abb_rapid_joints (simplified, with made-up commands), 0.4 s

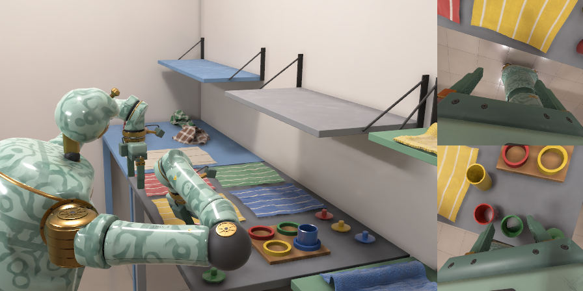R joints 114 38 -71 135 -140 116 32, 495 -91 862, 41 20 -89, 42 -91 -1, 69. L joints 148 57 -90 134 164 -119 120, 399 210 913, 0 0 -100, 0 -100 0, 110. Torso joints 89. Base. Camera 66 -1205 1408, 38 89 -26, 92 -39 1
T_ROB_R: MoveAbsJ [113.7,38.0,-70.6,135.4,-140.4,115.8,31.8], v10, fine, tool0;
T_ROB_R: g_MoveTo 69.0;
T_ROB_L: MoveAbsJ [147.8,56.5,-90.3,134.5,163.8,-119.1,120.3], v10, fine, tool0;
T_ROB_L: g_MoveTo 110.0;
Set_torso [89.2];
Set_base [0.0,0.0,0.0];

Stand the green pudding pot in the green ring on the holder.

T_ROB_R: MoveAbsJ [113.1,38.1,-70.9,135.6,-140.8,115.4,32.0], v10, fine, tool0;
